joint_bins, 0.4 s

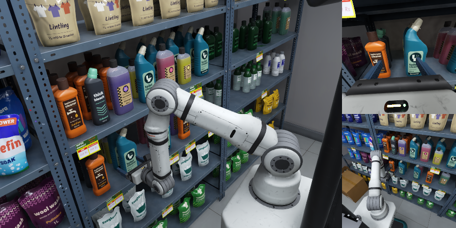R joints -21 60 121 30 -84 0, 648 111 163, 98 -15 -12, -15 -99 1, 94. Torso joints 592. Base. Camera -80 721 921, 54 -69 -49, -81 -58 -6

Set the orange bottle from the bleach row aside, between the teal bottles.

104 158 81 152 123 119 218 128 128 128 128
